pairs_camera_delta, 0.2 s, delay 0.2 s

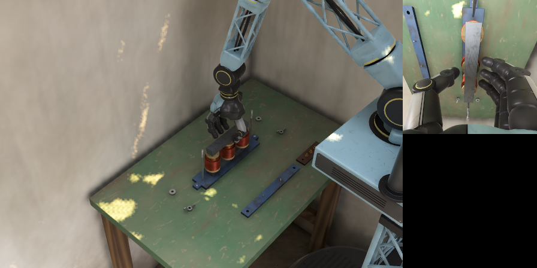R 95 -2 1882, 2 72 69, -74 -46 50, 46, tips 0 -35 176, 30 33 178, 0 34 178, -30 34 178. Camera 2269, -1 -71 -70

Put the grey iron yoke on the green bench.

position x=+1 y=+6 z=+6 rotation rx=+0.3 ry=-0.3 rz=+0.3 grip=-1 thumb thumb_x=+0 thumb_y=+0 thumb_z=+0 index index_x=+0 index_y=+0 index_z=+0 middle middle_x=+0 middle_y=-1 middle_z=+0 ring ring_x=+0 ring_y=-1 ring_z=+0
